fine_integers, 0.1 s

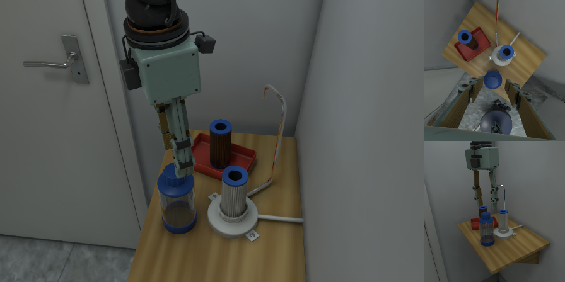R 688 551 225, 4 2 -100, 48 -88 0, 68. Camera 812 83 711, -9 72 -69, 99 12 0
68785,55098,22539,-30366,-7716,-712,6789

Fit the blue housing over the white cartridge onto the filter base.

67970,54912,21534,-30443,-7702,-38,6789
